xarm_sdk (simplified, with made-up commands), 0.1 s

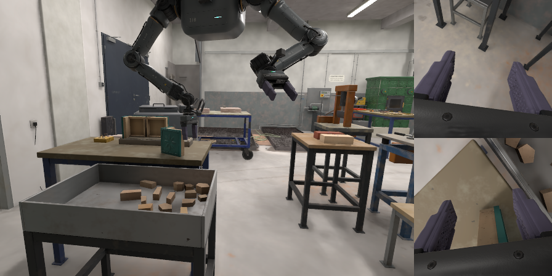R 77 -93 905, 3 9 -100, 96 -27 0, 72. L 432 409 1141, 67 47 -57, 58 -82 0, 68. Base. Camera 1254 448 1141, -92 -34 -18, -35 94 1
right.set_servo_cartesian([76.8, -92.6, 905.2, 179.8, -5.3, 74.1])
right.set_gripper_position(653)
left.set_servo_cartesian([432.0, 409.0, 1141.5, 179.7, -55.1, 35.4])
left.set_gripper_position(617)
base.move(0.0, 0.0, 0.0)

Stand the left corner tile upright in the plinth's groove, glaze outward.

right.set_servo_cartesian([71.3, -115.7, 935.6, 180.0, -13.2, 74.0])
left.set_servo_cartesian([432.5, 409.1, 1141.8, 179.8, -55.2, 35.4])
base.move(0.0, 0.1, 0.0)
